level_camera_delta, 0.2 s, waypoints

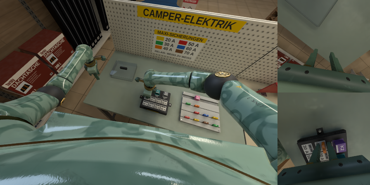R 63 638 319, -1 100 0, 30 1 95, 23. L -300 588 457, 0 100 0, 21 0 -98, 40. Base. Camera 685, 0 88 47, 100 0 0

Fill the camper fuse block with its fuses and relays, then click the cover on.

R500498500 L500500500 B500500500
